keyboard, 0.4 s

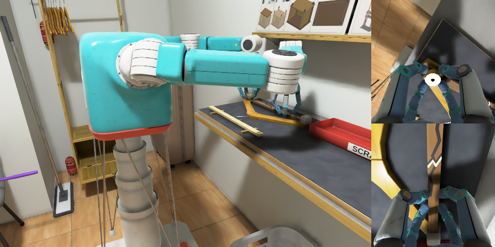R 347 325 899, 2 100 1, 93 -2 -36, 22, tips 0 -16 122, 19 0 122, 0 19 122, -17 0 123. L 263 313 1100, 0 100 0, 98 0 21, 30, tips 0 22 123, 21 0 123, 0 -21 123, -22 0 124. Base. Camera 366, -2 37 93, 100 5 0

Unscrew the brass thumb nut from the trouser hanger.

R> x15 L> f1 e51
